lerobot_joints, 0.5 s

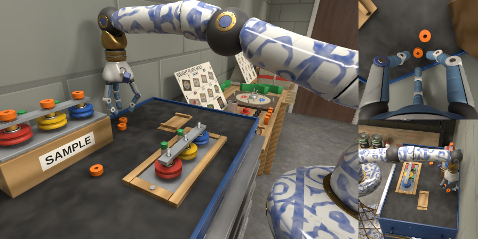R joints 9 65 30 30 -27 88 -24, 702 -21 56, 0 0 -100, 87 49 0, 39, tips 0 -28 147, 24 14 147, -24 14 146. Torso joints 574. Base. Camera 236 433 295, 44 -80 -41, -87 -49 1
{"j1.pos": 9.5, "j2.pos": 65.4, "j3.pos": 30.3, "j4.pos": 30.3, "j5.pos": -27.3, "j6.pos": 88.1, "j7.pos": -24.0, "grip.pos": 27, "thumb_x.pos": 0.0, "thumb_y.pos": -27.5, "thumb_z.pos": 146.9, "index_x.pos": 24.0, "index_y.pos": 13.7, "index_z.pos": 146.6, "middle_x.pos": -23.8, "middle_y.pos": 13.6, "middle_z.pos": 146.4, "t1.pos": 574.2, "forward.pos": 0.0, "left.pos": 0.0, "turn_left.pos": 0.0}

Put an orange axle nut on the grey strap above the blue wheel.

{"j1.pos": 10.6, "j2.pos": 65.2, "j3.pos": 30.1, "j4.pos": 35.0, "j5.pos": -27.1, "j6.pos": 84.0, "j7.pos": -23.1, "grip.pos": 27, "thumb_x.pos": 0.0, "thumb_y.pos": -26.7, "thumb_z.pos": 147.0, "index_x.pos": 23.7, "index_y.pos": 13.2, "index_z.pos": 146.4, "middle_x.pos": -23.9, "middle_y.pos": 13.6, "middle_z.pos": 146.4, "t1.pos": 574.2, "forward.pos": 0.0, "left.pos": 0.0, "turn_left.pos": 0.0}
